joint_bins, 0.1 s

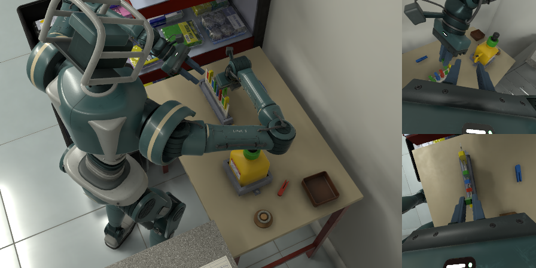R joints 73 51 -85 108 -101 64 -3, 468 -147 192, 18 33 -93, 87 -50 -1, 15. L joints 78 34 -91 122 -117 29 16, 373 -89 302, 15 -86 -49, -99 -17 -1, 36. Torso joints 457. Base. Camera -467 -661 1596, 43 29 -86, 57 -82 1

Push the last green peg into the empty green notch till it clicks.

128 128 128 128 128 128 128 0 128 128 128 128 128 128 128 83 128 128 128 128
